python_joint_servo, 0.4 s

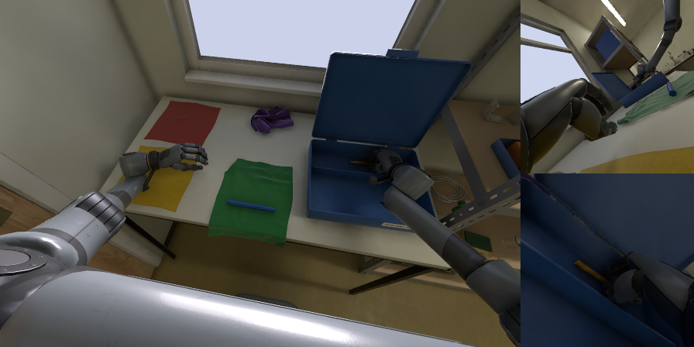R joints 18 46 -43 77 2 -23 61, 653 -316 815, 27 1 -96, 96 3 27, 12, tips 20 56 116, 27 86 124, 6 83 124, -12 33 68. L joints 26 34 -29 21 -31 94 50, 538 294 854, 27 -75 -60, -21 56 -80, 22, tips 17 -28 124, 25 -66 125, 6 -66 125, -14 -66 121. Torso joints 736. Base. Head 10 56. Camera 120 12 1478, 55 10 -83, 17 -99 0
right.servo_j([0.316, 0.804, -0.750, 1.343, 0.027, -0.406, 1.061])
right.gripper.move(0.012)
right.move_thumb(0.020, 0.056, 0.116)
right.move_index(0.027, 0.086, 0.124)
right.move_middle(0.006, 0.083, 0.124)
right.move_ring(-0.012, 0.033, 0.068)
left.servo_j([0.451, 0.598, -0.498, 0.363, -0.544, 1.634, 0.872])
left.gripper.move(0.022)
left.move_thumb(0.017, -0.028, 0.124)
left.move_index(0.025, -0.066, 0.125)
left.move_middle(0.006, -0.066, 0.125)
left.move_ring(-0.014, -0.066, 0.121)
torso.move(0.736)
base.move(0.000, 0.000, 0.000)
head.move(0.173, 0.978)

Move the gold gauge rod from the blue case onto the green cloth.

right.servo_j([0.319, 0.794, -0.748, 1.325, 0.022, -0.395, 1.059])
right.gripper.move(0.016)
right.move_thumb(0.022, 0.052, 0.117)
right.move_middle(0.006, 0.084, 0.124)
left.servo_j([0.450, 0.599, -0.498, 0.367, -0.545, 1.632, 0.873])
left.move_thumb(0.017, -0.027, 0.124)
left.move_middle(0.006, -0.067, 0.125)
left.move_ring(-0.015, -0.066, 0.121)
